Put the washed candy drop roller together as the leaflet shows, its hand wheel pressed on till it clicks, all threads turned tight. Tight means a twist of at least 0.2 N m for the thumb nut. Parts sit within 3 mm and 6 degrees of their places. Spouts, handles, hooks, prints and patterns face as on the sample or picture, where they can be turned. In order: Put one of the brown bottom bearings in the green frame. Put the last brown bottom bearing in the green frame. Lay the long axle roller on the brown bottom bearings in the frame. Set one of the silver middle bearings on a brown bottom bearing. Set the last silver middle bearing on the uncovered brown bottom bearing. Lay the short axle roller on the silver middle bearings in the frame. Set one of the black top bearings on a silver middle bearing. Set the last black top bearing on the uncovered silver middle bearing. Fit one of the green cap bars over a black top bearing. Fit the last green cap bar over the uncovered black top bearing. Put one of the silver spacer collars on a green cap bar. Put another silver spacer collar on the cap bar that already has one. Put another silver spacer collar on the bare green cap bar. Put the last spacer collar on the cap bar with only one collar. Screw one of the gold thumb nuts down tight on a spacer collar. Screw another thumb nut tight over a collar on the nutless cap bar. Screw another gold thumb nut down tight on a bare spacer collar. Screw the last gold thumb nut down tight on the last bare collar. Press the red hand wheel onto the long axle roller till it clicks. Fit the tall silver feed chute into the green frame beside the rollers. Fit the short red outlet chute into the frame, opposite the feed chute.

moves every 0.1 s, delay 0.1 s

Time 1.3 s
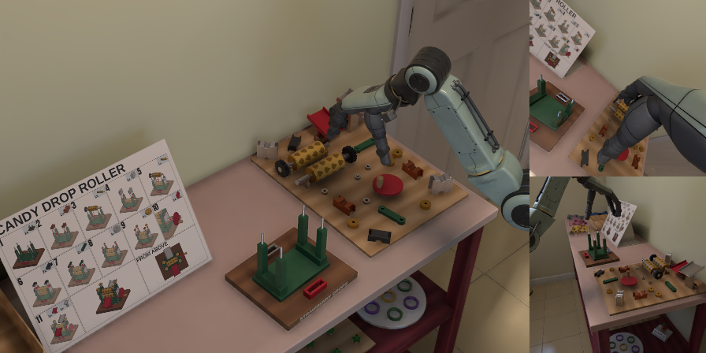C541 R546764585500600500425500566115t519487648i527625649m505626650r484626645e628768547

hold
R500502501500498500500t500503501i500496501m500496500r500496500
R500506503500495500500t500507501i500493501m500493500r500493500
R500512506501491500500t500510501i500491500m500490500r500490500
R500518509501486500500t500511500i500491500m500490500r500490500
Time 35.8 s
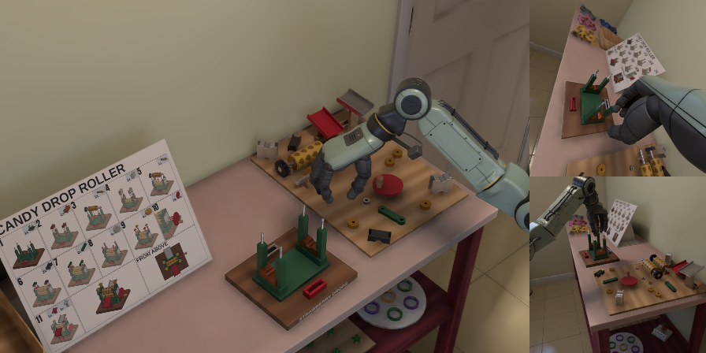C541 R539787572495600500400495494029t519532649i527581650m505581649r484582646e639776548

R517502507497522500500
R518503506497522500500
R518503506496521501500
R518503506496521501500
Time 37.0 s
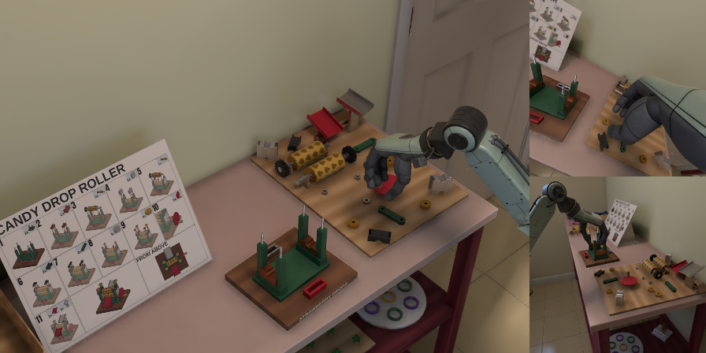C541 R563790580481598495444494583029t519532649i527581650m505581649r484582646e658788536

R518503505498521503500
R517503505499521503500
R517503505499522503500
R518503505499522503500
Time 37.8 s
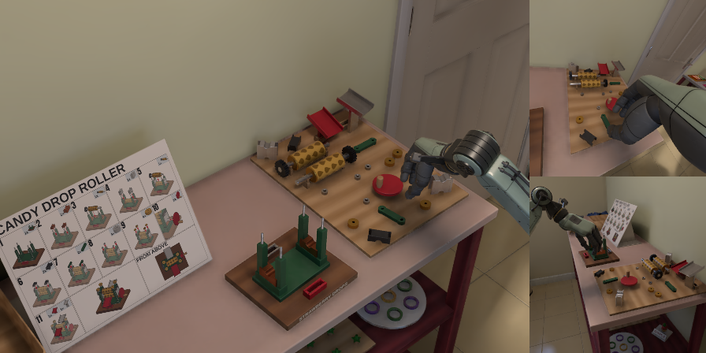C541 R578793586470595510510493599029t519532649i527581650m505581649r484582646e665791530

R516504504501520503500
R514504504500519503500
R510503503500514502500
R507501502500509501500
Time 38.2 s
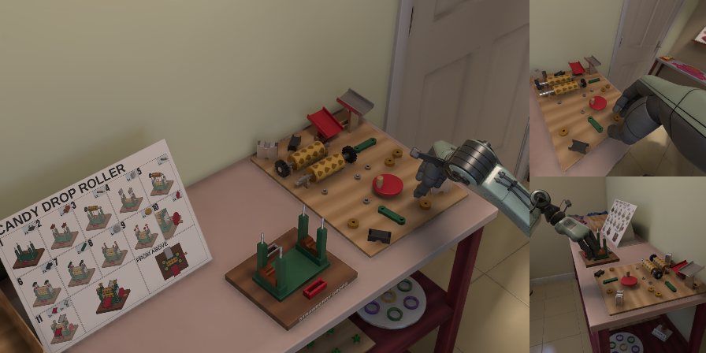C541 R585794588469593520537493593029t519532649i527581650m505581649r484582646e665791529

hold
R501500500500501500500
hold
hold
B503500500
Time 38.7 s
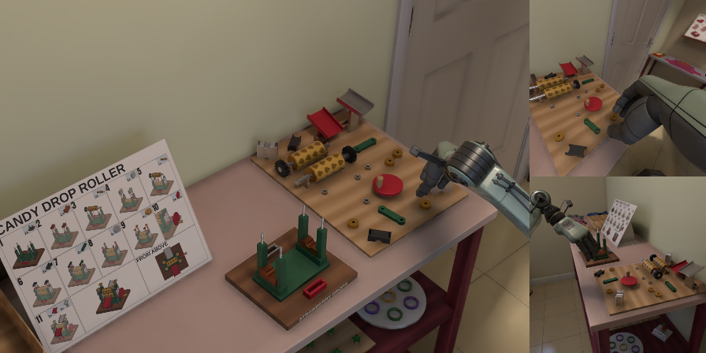C541 R586794588469593521541493591029t519532649i527581650m505581649r484582646e665791529

B513500500
R499501501 B527500500
R497502503500500499500 B539500500
R496503504 B546500499
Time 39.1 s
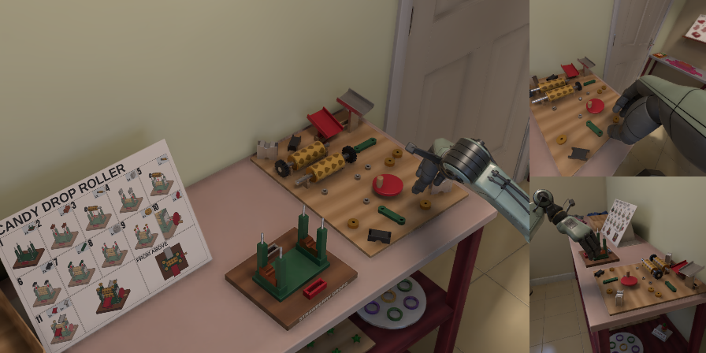C541 R580793593469593521541493591029t519532649i527581650m505581649r484582646e657791536

B549500499
B546500499
B539500500
B528500500
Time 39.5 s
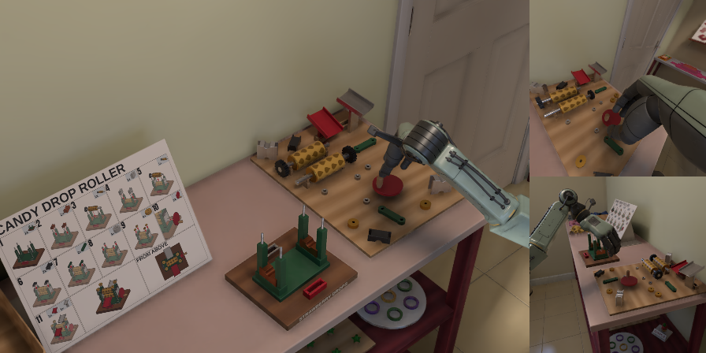C541 R564794608470593521541493591029t519532649i527581650m505581649r484582646e641791550

B515500500
hold
hold
hold
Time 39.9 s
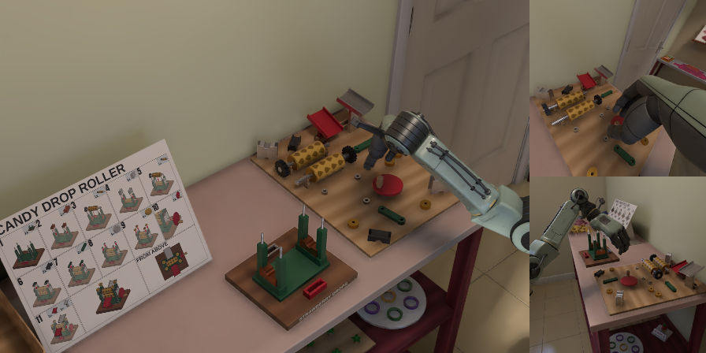C541 R559794612470593521541493591029t519532649i527581650m505581649r484582646e638791552

hold
hold
hold
hold
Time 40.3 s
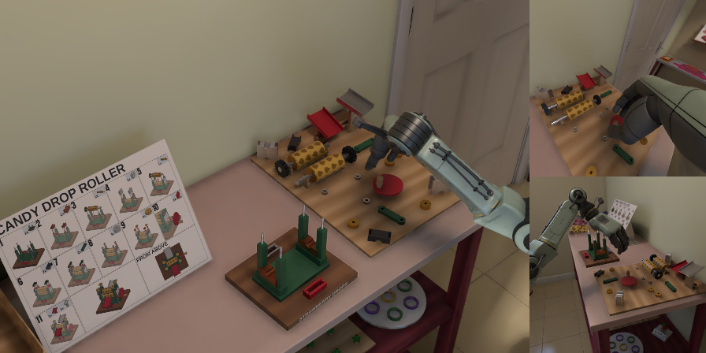C541 R559794612470593521541493591029t519532649i527581650m505581649r484582646e638791552

hold
Rt500498501i500503501m500499500
Rt500488502i499515502m500489493r500493497
Rt500472502i496530501m501475471r501474479
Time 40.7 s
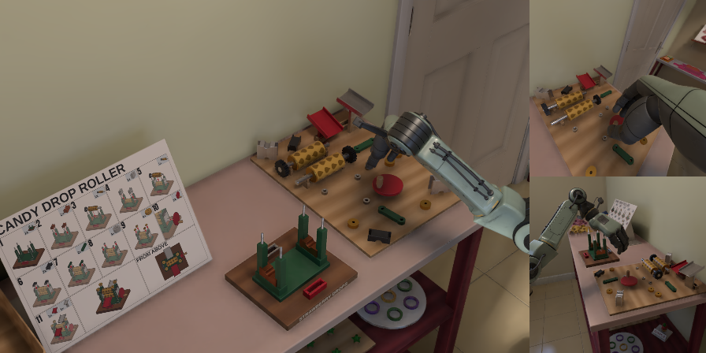C541 R560794611470593521541493591031t519531649i527583651m505580649r484581646e638791552

Rt501465500i494533499m502475453r502468458
Rt500468497i494527496m502487458r502477443
Rt500481496i497515496m501496474r501493459
Rm501498490r501500483
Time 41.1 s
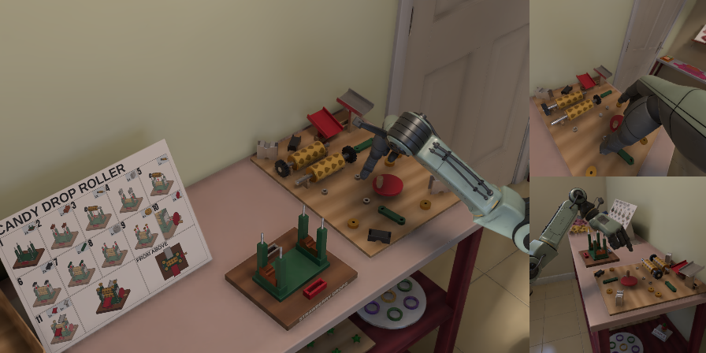C541 R560794611470593521541493591075t520492649i520620650m508553599r486547592e638791552

Rm500499493r500501494
hold
Rt500504501i499500500m500501497
R497502503499501499500t500508501i499497500r500500499
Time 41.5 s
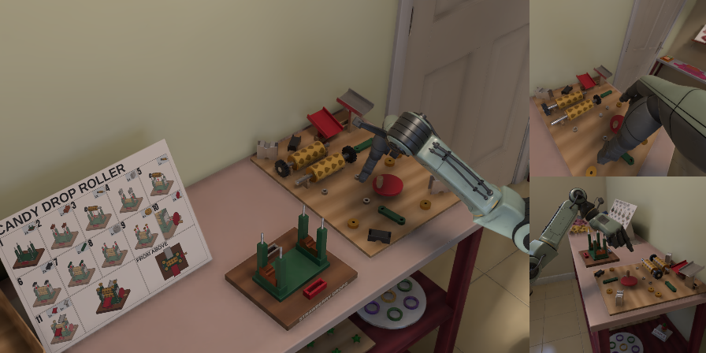C541 R560794611470593521541493591080t519487647i520621650m508552590r486548581e638791552

R493505508499504499500t500511503i500494502m500500499r500500499
R486509516498507498500t500502501i500501500
R480514523496510496500t500502500i500499500
R477516526495512495500t500513501i500487502m500500498r500500498
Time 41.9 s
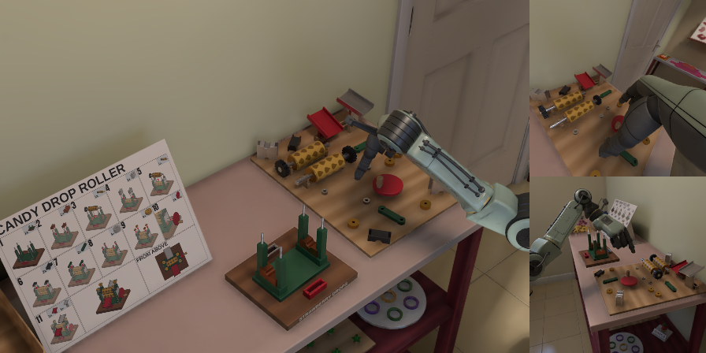C541 R555797616474594521548494588071t519495650i519618650m508552589r486548580e629787556

R477516527495512496500t500526502i501474503m500500496r500500496
R478515526495512496500t500495499i500504499m500500501r500500501
R480514524495511497500t500487498
R481513522495510498500
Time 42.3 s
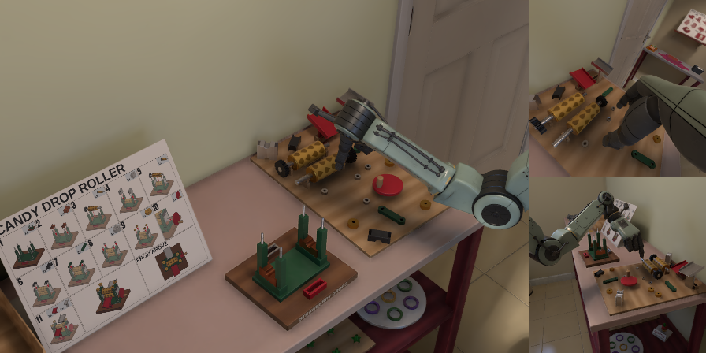C541 R545805628485597517564497577055t519505651i520608652m508552588r486548578e613778565

R482513521496509498500
R484512520496508498500
R486511518496507498500
R487510516497507499500
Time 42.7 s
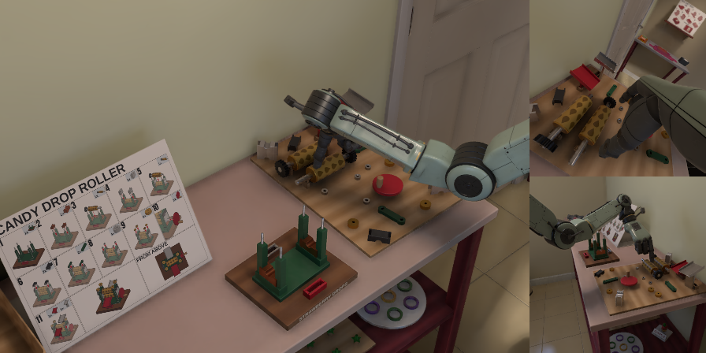C541 R538811637490599512574499568070t519495649i519617650m508552589r486548580e601765574

R491511511498505499500
R495511506499502500500
R498507502499501500500
R500502500
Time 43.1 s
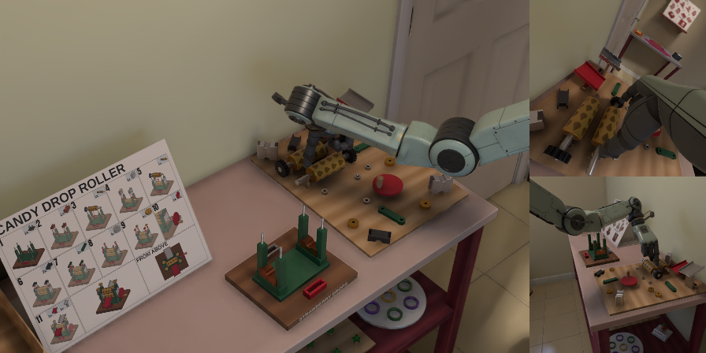C541 R534816641493599510578500563070t519495649i519617650m508552589r486548580e595758578

hold
hold
hold
hold
hold
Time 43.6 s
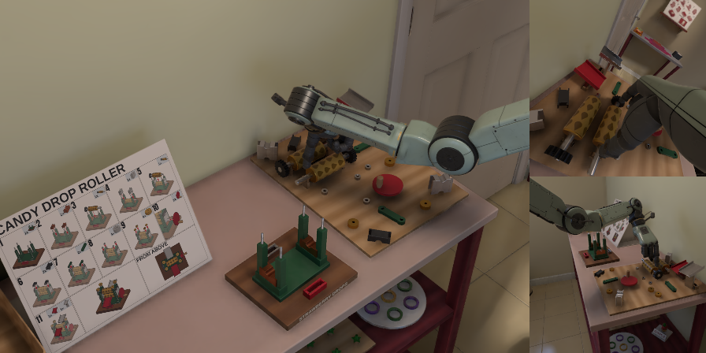C541 R535816641493599509578500563070t519495649i519617650m508552589r486548580e596759578

R500504500500499501500
R501508499
R501511499500499500500
R500511500
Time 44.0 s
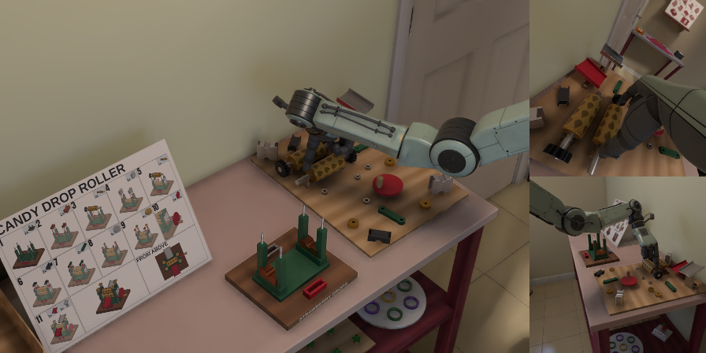C541 R535819641492599509577500564070t519495649i519617650m508552589r486548580e597760577

R500510500
R500509500
hold
hold
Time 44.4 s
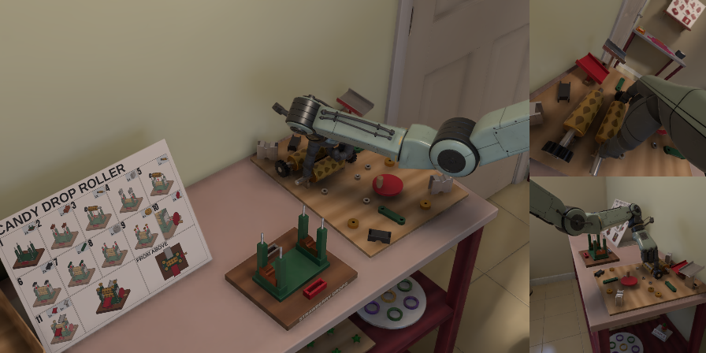C541 R535822641492599509577500564071t519495649i519618650m508552589r486548580e596759577

Rt500501500i500499500
R500502500t500505500i500495500
Rt500508500i500492500
Rt500512500i500489500
Rt500508500
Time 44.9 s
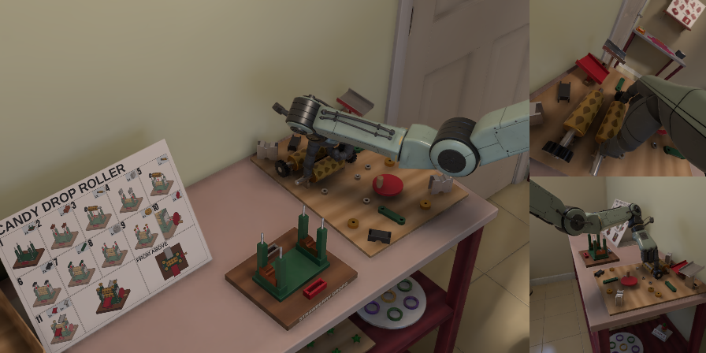C541 R535822641492599509577500564063t520500648i519613649m508552589r486548580e596759577

Rt500515501i501485502m500500498r500500498
Rt501532500i502468501m500500496r500500496
Rt502545496i504455497
Rt502544496m500500496r500500496
Rt502545495i504455495m500500496r500500497
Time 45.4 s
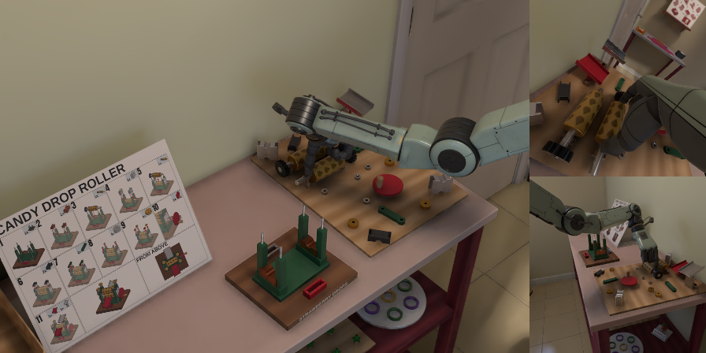C541 R535822641492599510577500564060t519502649i519611650m508552586r486548576e596759577

Rm500500496r500500497
Rm500500496r500501497
hold
R501502500m500500496r500501497
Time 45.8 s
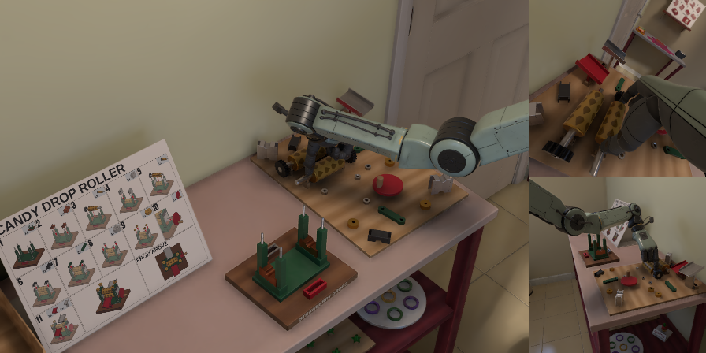C541 R535822641492599510577500564060t519502649i519611650m508552580r486549572e596759577

R501498500
R501492500m500501497r500501497
R500485500
R499478499501499501500
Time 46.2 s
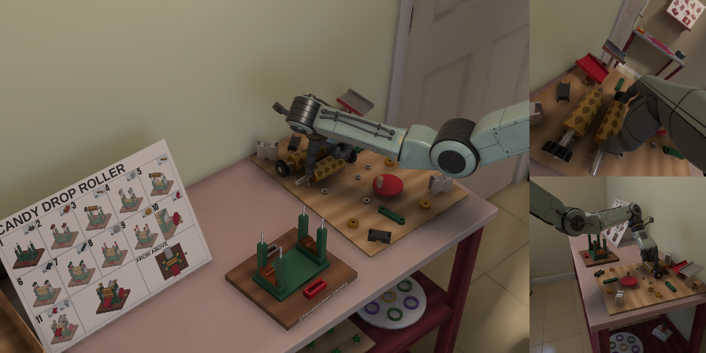C541 R535821641492599509577500564060t520502649i519611650m508553577r486550569e597760577

R499471495501495500500m500501499r500502499
R499465490501489500500
R497471484501484500500
R496481480500480500500
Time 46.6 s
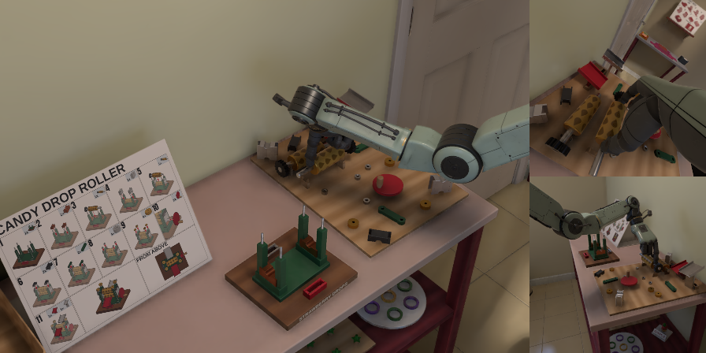C541 R534810638490599509569500573061t519502649i519611650m508554576r486552567e601766573

R496487479500478500500
R495486480501478500500
R495486480501478500500
R495485480500478500500
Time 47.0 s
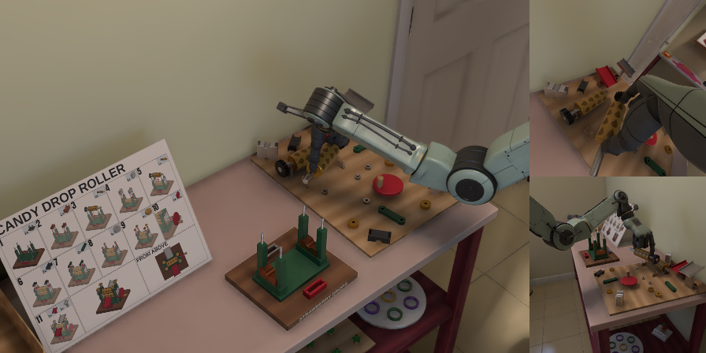C541 R532806629489599505541500591061t519502649i519611650m508554576r486552567e608774567

R495485480500478500500
R495485480500478500500
R496486480500478501500
R495486480500478501500
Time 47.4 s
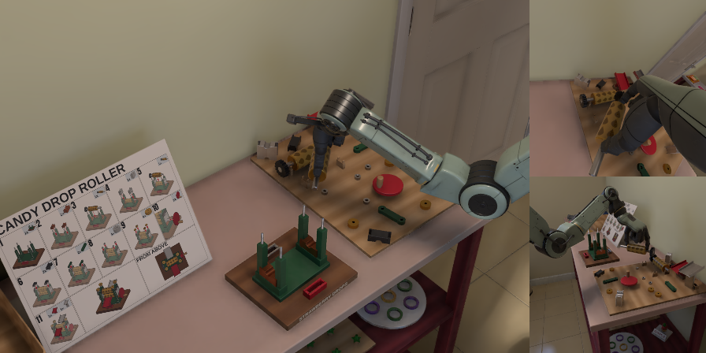C541 R529801620488599501507500600061t519502649i519611650m508554576r486552567e614779563

R495485479501478500500
R495484479501477500500
R496486480500478500500
R495486481499478501500
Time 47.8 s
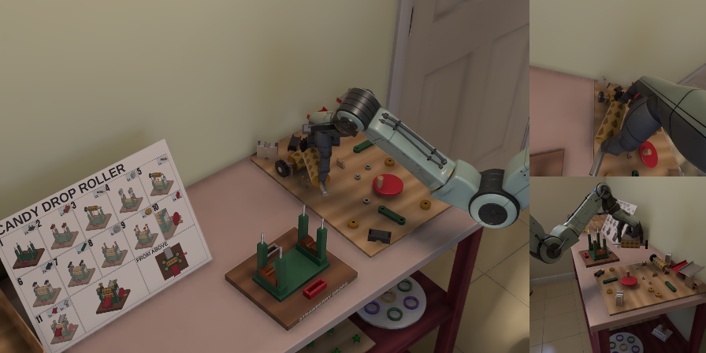C541 R526796610489599497472500596061t519502649i519611650m508554576r486552567e618781561

R495485480499478501500
R495485480500478501500
R495484480500478501500
R496484480500478500500
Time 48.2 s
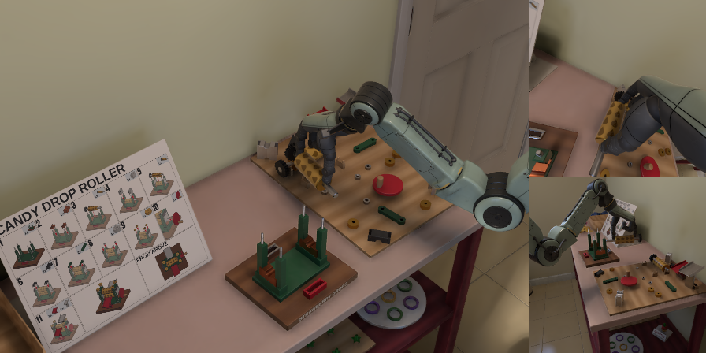C541 R524792601490599493441500581061t519502649i519611650m508554576r486552567e620782561

R495484480500478500500
R495483480500478501500t504545495
R495483480499478501500
R495483480499478500500
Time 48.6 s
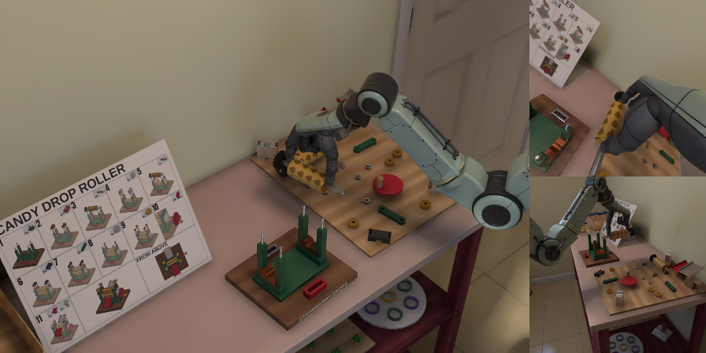C541 R521786592493599491417500556061t519502649i519611650m508554576r486552567e618781562

R495484480500478500500
R495486480500478501500
R495487480499478501500
R495488480499478500500
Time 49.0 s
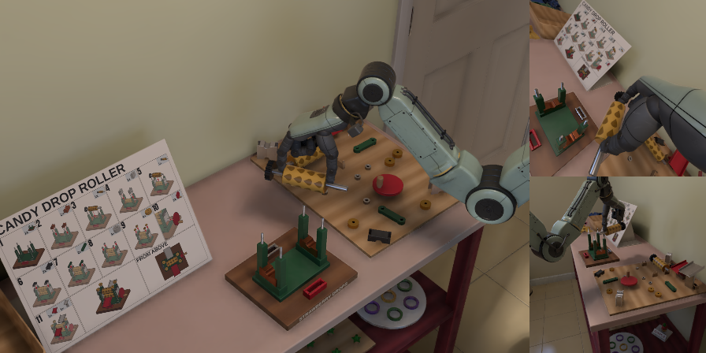C541 R519781582497599489402500520061t520502649i519611650m508554576r486552567e614778564

R495489480499478500500
R495491480499478501500
R495492480500478501500
R495492479500478500500
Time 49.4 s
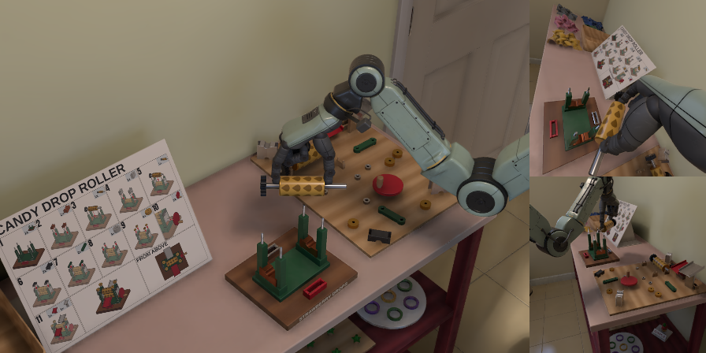C541 R516779574501599488400500490061t520502649i519611650m508554576r486552567e609775566

R494493479499478500500
R495496480499478500500
R495497480499478501500
R495497479499478501500
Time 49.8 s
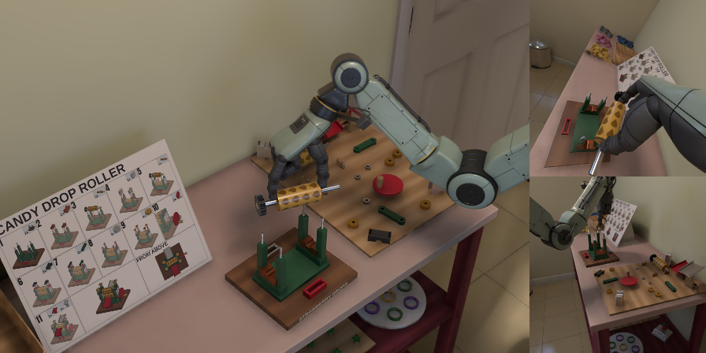C541 R514779565506599490410501457061t520502649i519611650m508554576r486552567e603770566

R496499481500480500500
R496503484500483500500
R498511489499488501500
R499517494499494501500
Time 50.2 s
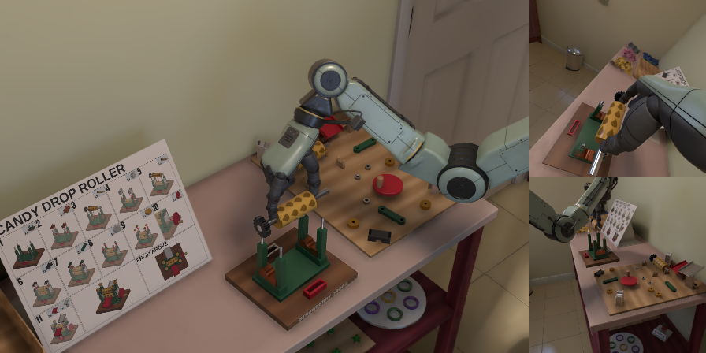C541 R511782557508599492426501432061t520502649i519611650m508554576r486552567e599766565

R501520498
R501520500
R502521501
R501521501
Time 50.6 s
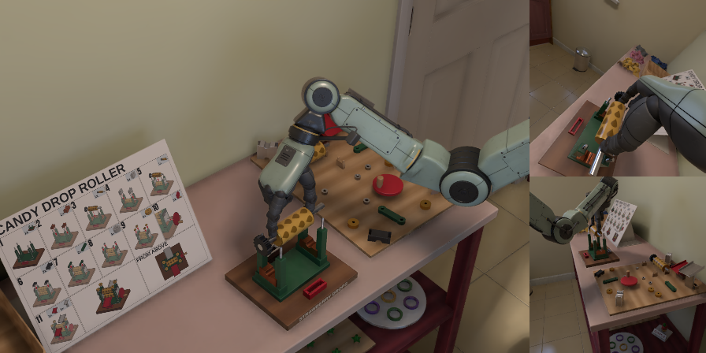C541 R511793556509599491428500430061t520502649i519611650m508554576r486552567e602769564

R501521500
R501520500
R501517500
R501512500
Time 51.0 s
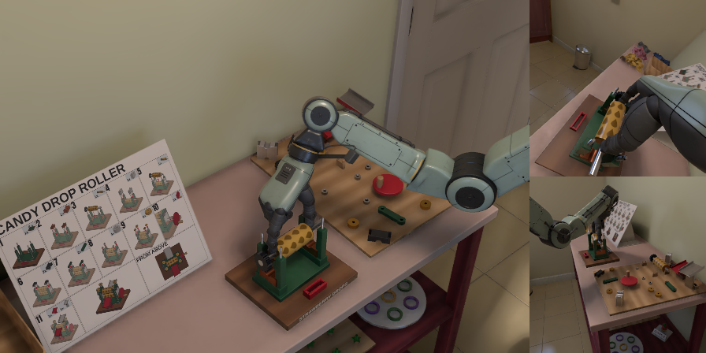C541 R511804556509599491428500430061t520502649i519611650m508554576r486552567e604772563

R501505500
hold
Rt501545495
hold
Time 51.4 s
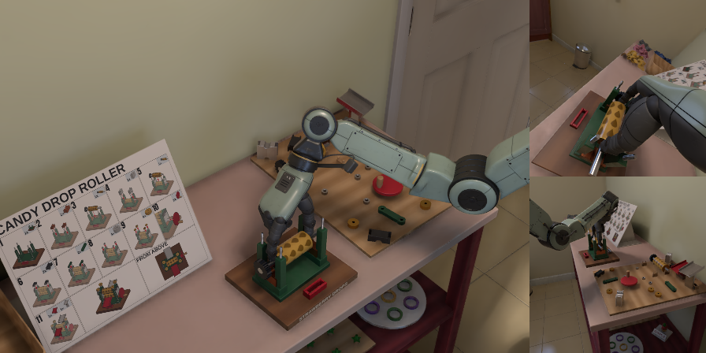C541 R511808556508599491428500430061t520502649i519611650m508554576r486552567e605772563

hold
hold
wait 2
R502495500
R502494500
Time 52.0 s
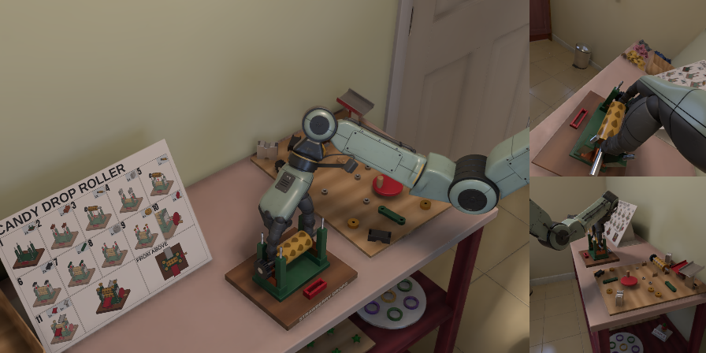C541 R511807556508599491428500430061t519502649i519611650m508554576r486552567e605772563

hold
hold
hold
R503498501
R504502501
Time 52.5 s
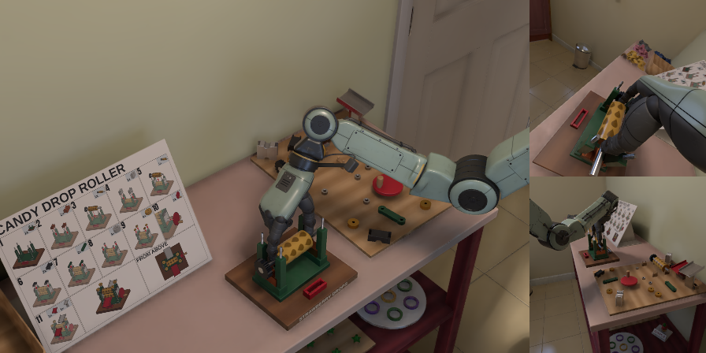C541 R512808556508599491428500430061t519502649i519611650m508554576r486552567e605773563

R503504501
R501504500t504545495
R501504500
R501503500
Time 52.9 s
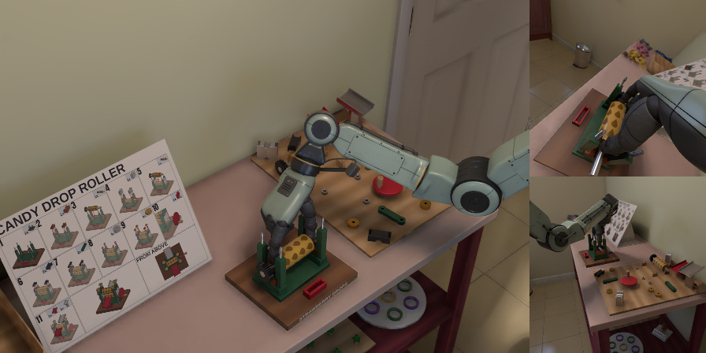C541 R512812556508599491428500430061t519502649i519611650m508554576r486552567e607774563

R501500500
hold
hold
R501499500t501523500i502477501
Rt500499500i500500501
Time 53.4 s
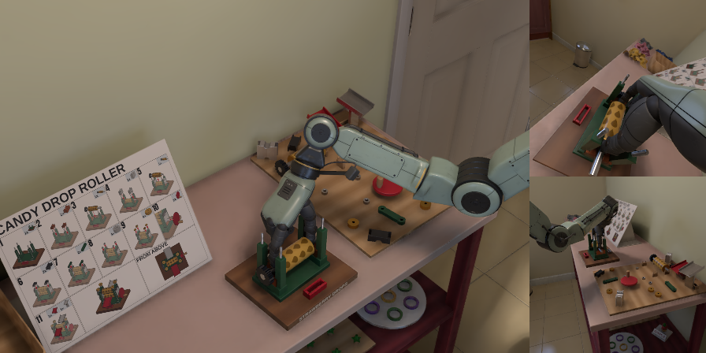C541 R512813556508599491428500430061t520502649i519611650m508554576r486552567e607774563

Ri500501500
hold
Rt500501500i500500499
Rt500500501
Rt500497500i500503500
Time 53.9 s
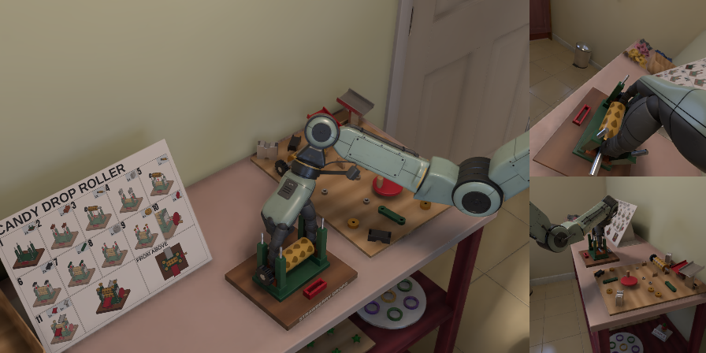C541 R512812556508599491428500430066t519499649i519614649m508554576r486552567e607774563

Rt500496500i500504501
Rt500497500i500502501m500500501r500500501
Ri500499500m500499506r500498505
R500497500m500499507r500499506
R500490500m500500507r500499506
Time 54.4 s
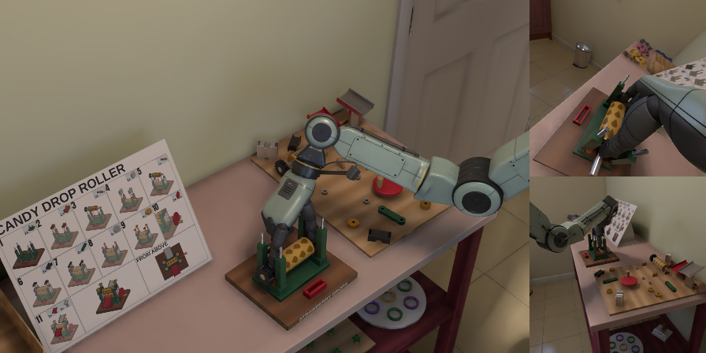C541 R512812556508599491428500430070t519496649i519616650m508553579r486551571e607774563

R500480500m500500507r500499506
R500469500m500499506r500498505
R500462500m500499505r500498504
R500460500
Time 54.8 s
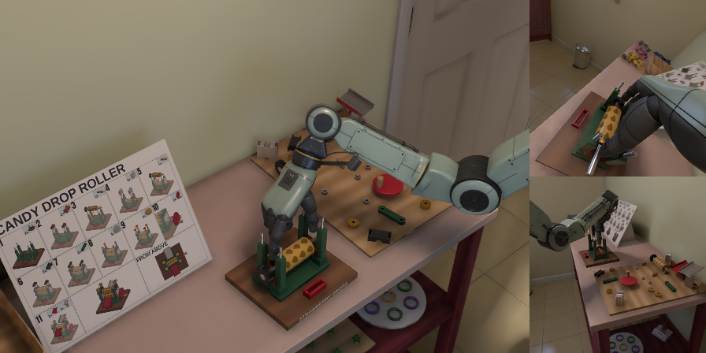C541 R512802556508599491428499430069t519496649i519616650m508552588r486549578e604772563

R500466500
R500476500
R500487500
hold
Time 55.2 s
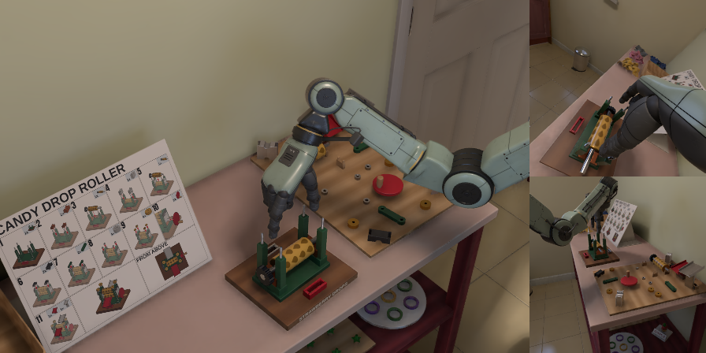C541 R513789556508599491428500430069t519496649i519616650m508552590r486548579e601769564

R500499500
hold
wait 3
R499501500
hold
